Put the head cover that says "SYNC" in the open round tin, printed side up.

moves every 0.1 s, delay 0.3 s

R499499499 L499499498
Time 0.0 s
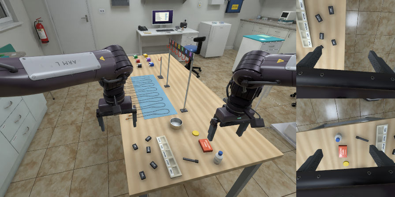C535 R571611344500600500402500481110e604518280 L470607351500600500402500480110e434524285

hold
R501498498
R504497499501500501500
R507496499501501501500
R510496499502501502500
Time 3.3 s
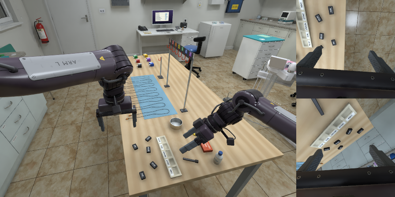C535 R529627349433574494476471407110e610575287 L470607351500600500402500480110e434524285

R472504500515477488500e469480530
R481505502516477486500e470477526
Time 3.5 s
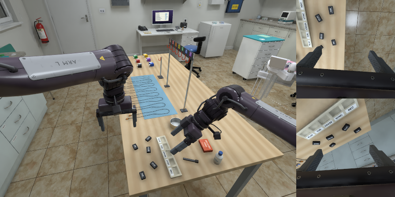C535 R519627349438578490494482402110e604572295 L470607351500600500402500480110e434524285

R490504505516478484500e471474522
R498502509515479483500e471471520
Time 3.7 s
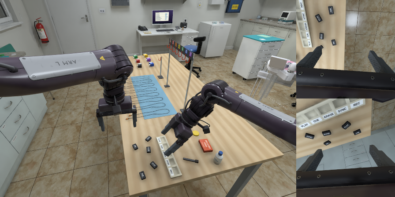C535 R513628349447584489511494401110e598568301 L470607351500600500402500480110e434524285

R504500513515481482500e471470515
R509497515514482482500e473472512
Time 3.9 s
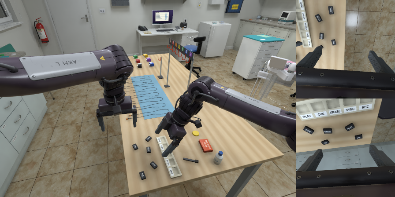C535 R510629351459591491528503404110e592562305 L470607351500600500402500480110e435524285

R512494516513483482500e474473509
R514492517512486483500e477474506
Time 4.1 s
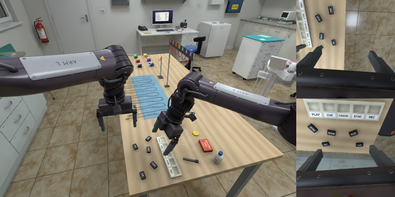C535 R511630354473596497543509410110e586556308 L470607351500600500402500480110e435524285

R516490517511488483500e478476504
R518487517510489484500e479478503
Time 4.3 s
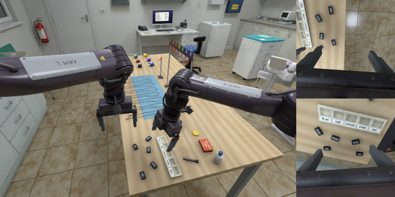C535 R514629358486599504556511418110e581549310 L470607351500600500402500480110e435524285

R517486516508491486500e482480501
R516486514507493487500e483482500
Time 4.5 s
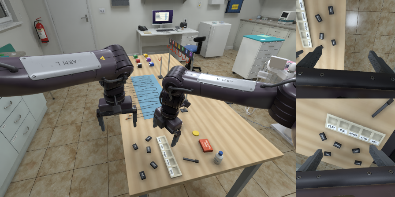C535 R517627362497599511565510425110e577544311 L470607351500600500402500480110e435524285

R515487512506494488500e486485499
R513488510505495490500e487487499
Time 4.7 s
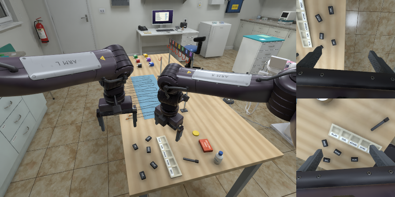C535 R521624366507598518571508430110e574539311 L470607351500600500402500480110e435524285

R511489508504496492500
R508491506504497494500
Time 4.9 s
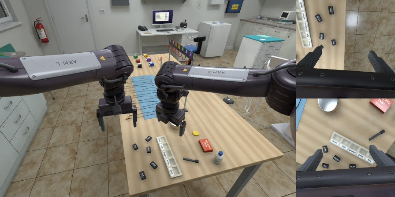C535 R525621369515596523575504434110e572535310 L470607351500600500402500480110e435524285

R506493504503499496500
R503496501501500497500
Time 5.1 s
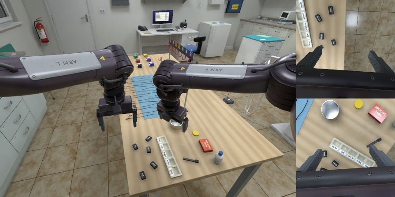C535 R527619371520594527577502437110e570533310 L470607351500600500402500480110e435524285

hold
R499499499
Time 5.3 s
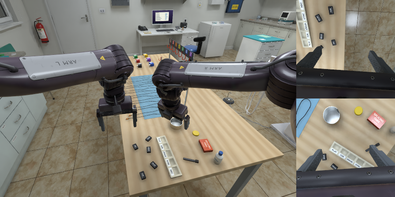C535 R529617372522593529578501437110e569532310 L470607351500600500402500480110e435524285

hold
hold
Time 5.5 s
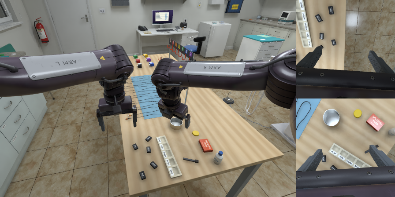C535 R529617373524593529578500437110e569532310 L470607351500600500402500480110e435524285

hold
hold
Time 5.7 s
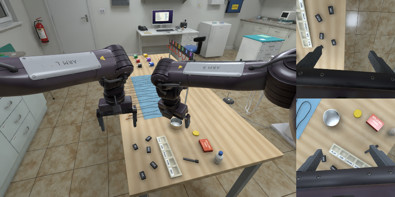C535 R529617373524593529578500437110e569532310 L470607351500600500402500480110e435524285

R499499497
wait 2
R498499498500500500481e496498500 L498500498
R491503500e486498502 L489500494
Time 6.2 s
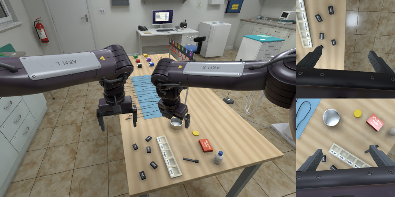C535 R529617372524593529578500437110e569532310 L470607351500600500402500480110e435524285

R482508503500500501462e476499504 L479499489
R472514505e468507507 L473499488
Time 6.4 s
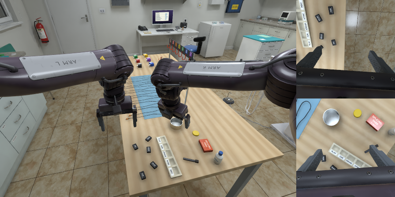C535 R529617372524593529578500437110e568531309 L470607351500600500402500480110e434524285

R465518507499500501460e462514508 L472500488
R461524508e457522508 L474500488
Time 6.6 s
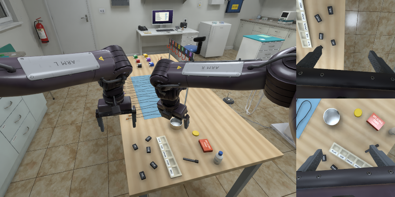C535 R526618373523593529578500437101e564531310 L467607350500600500402500481110e429523284

R461527509499499501477 L475499488
R465529508 L475499488
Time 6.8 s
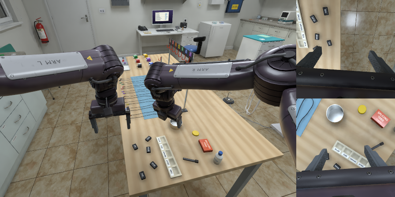C535 R520622374523593528578500437072e556533312 L462607348500600500402500481110e424522282

R471529507500500501500 L475499488
R478528506500500501500 L476499488
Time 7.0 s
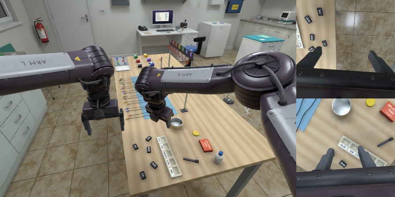C535 R511628377522594527578500438047e547539313 L456607345500600500402500481110e419522280

R485526505500500501500 L476499488
R493523503500500501500 L476499488
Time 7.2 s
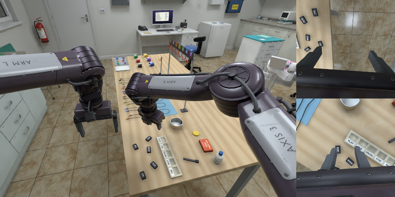C535 R504634378522594527578500438042e539545313 L451607343500600500402500480110e414521277

R498518502 L478500489e487498490
R501510501 L487500493
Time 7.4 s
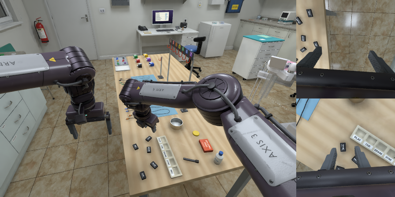C535 R500641380521594526578500438042e534551312 L446607340500600500402500480110e410521274

L497499497
L501499498
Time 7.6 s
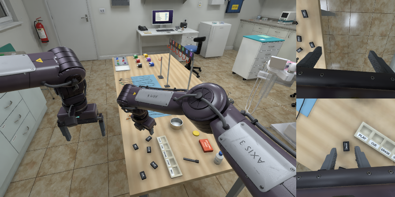C535 R498646381520594526578500438042e532554312 L440607338500600500402500480110e406521272

hold
R502499498
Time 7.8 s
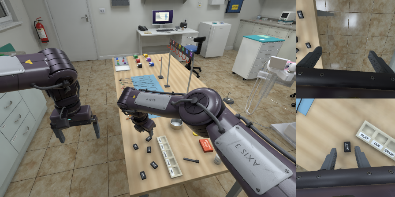C535 R498647381520594526578500438042e531555312 L438607337500600500402500481110e406520271

hold
hold
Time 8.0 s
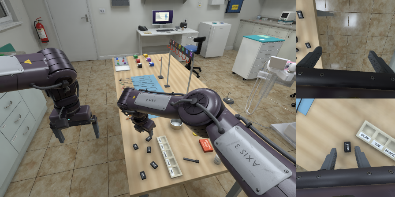C535 R498647382520594526578500438042e531555312 L438607337500600500402500480110e405520271

L501498498
hold
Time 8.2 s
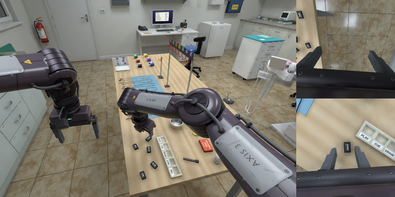C535 R498647381520594526578500438042e531555312 L438607337500600500402500480110e405520271

hold
hold
R503507498
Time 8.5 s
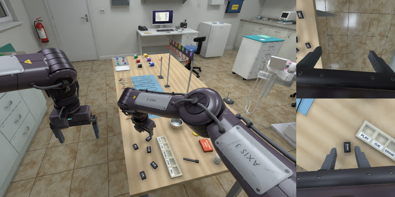C535 R498647381520594526578500438042e531555312 L438607337500600500402500480110e405520271

R504516499499501500500
R505520499
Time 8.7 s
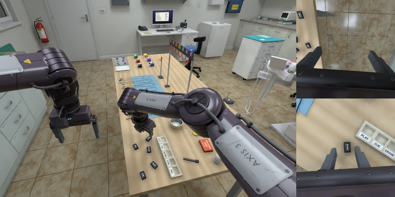C535 R498647381520594526578500438042e531555312 L438607337500600500402500480110e405520271

R505518500500501500500
R504515499
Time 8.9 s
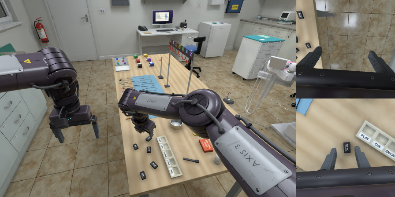C535 R499651382521595525578500437042e530557312 L438607337500600500402500480110e405520271

R503511499
R502505499
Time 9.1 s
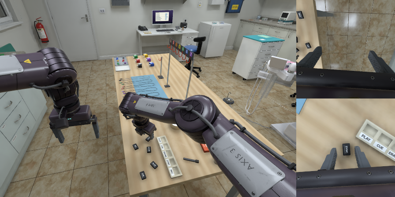C535 R500655382521595525577500437042e529561311 L438607337500600500402500480110e405520271

hold
R502499497
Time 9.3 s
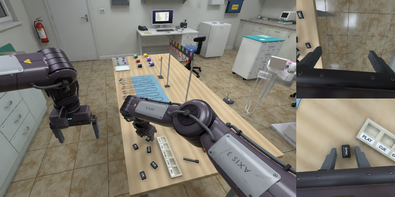C535 R500658382521595525577500437042e528563311 L438607337500600500402500480110e405520271

R502499497500500501460
R502499498500501501460
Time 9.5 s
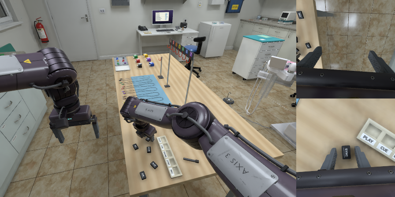C535 R500659382521595525577500437042e528564310 L438607337500600500402500480110e405520271

R502499498500501500460
hold
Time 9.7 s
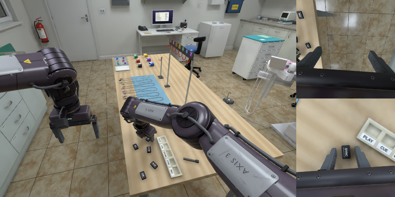C535 R500659382520595525577500437042e529563311 L438607337500600500402500480110e405520271

hold
R502499498500500500469
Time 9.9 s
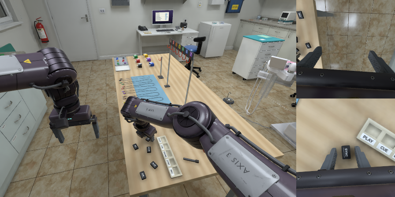C535 R500659382520595525577500436042e528564311 L438607337500600500402500480110e405520271

hold
hold
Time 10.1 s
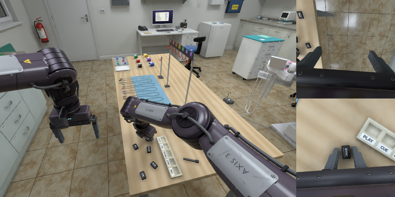C535 R500659382521595525577500436019e528564310 L438607337500600500402500480110e405520271

hold
hold
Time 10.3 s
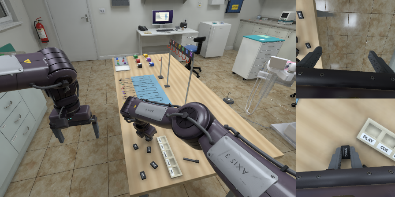C535 R500659382521595525577500436019e528564310 L438607337500600500402500480110e405520271

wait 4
R504499497
hold
hold
hold
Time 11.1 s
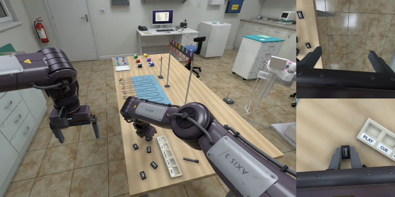C535 R500659382521595525577500436019e529563311 L438607337500600500402500480110e405520271

R503488498500498500500
R504477499500495500500
